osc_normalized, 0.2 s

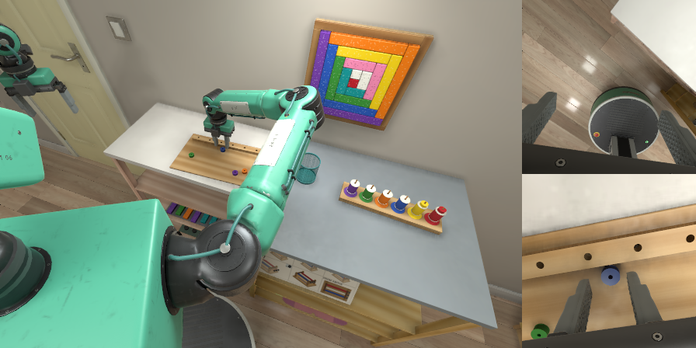R 677 -250 44, 0 0 -100, -45 -89 0, 39. L 637 239 296, 0 0 -100, 0 -100 0, 110. Base. Camera -77 -271 753, 62 -13 -77, -17 -98 2

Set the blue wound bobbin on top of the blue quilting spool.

[-0.008, -0.006, -0.062, 0.000, 0.000, 0.000, 0.30, 0.000, 0.000, 0.000, 0.000, 0.000, 0.000, -1.00, 0.000, 0.000, 0.000]
